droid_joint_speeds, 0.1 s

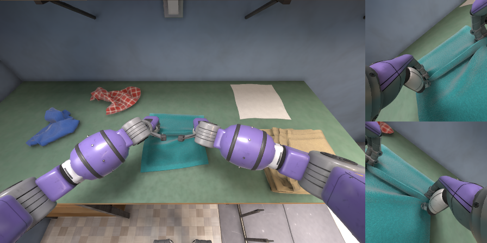R joints 57 30 -74 99 7 -71 76, 483 -64 18, 6 1 -100, 100 -4 6, 2, tips 18 41 122, 21 59 125, 4 56 124, -12 54 122. L joints 42 33 -52 100 9 -63 52, 493 121 19, 6 0 -100, -100 6 -6, 0, tips 18 -44 122, 22 -59 125, 4 -57 124, -13 -54 122. Torso joints 494. Base. Head 0 52. Camera 124 0 580, 62 0 -79, 0 -100 0

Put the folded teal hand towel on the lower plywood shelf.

[0.01, 0.04, 0.03, 0.15, 0.03, -0.12, -0.01, 1.00, 0.000, 0.000, 0.000, -0.004, -0.011, -0.001, 0.000, 0.000, 0.000, 0.000, -0.010, -0.001, 0.00, 0.04, 0.02, 0.15, 0.02, -0.12, 0.00, 1.00, 0.000, 0.000, 0.000, 0.000, 0.000, 0.000, 0.000, 0.000, 0.000, 0.000, 0.000, 0.000, 0.000, 0.000, 0.000, 0.00, 0.00, 0.00]
